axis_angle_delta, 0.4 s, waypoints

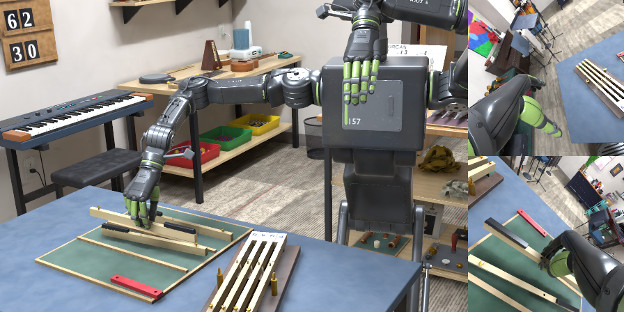R 473 -526 907, 0 -1 -100, 99 -15 0, 8, tips 15 34 125, 20 57 127, 4 57 125, -10 40 66, -22 39 59. L 427 -4 1251, 0 0 -100, -100 0 0, 96, tips 15 12 123, 21 -106 124, 4 -106 125, -13 -107 122, -28 -104 102. Base. Camera 1752 185 1556, -89 -32 -32, -32 94 -5

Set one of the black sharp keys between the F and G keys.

right position: 2.3 8.0 1.1; rotation: 0.02 -0.02 1.00 26.4; gripper: 0.0; thumb: 0.0 1.5 -0.5; index: 0.0 -0.7 -0.2; middle: 0.0 -0.7 -0.3; ring: 0.0 0.0 0.0; little: 0.0 0.0 0.0
left position: 0.0 0.0 0.0; rotation: -0.84 -0.51 0.15 0.1
base: 0.0 0.0 0.0
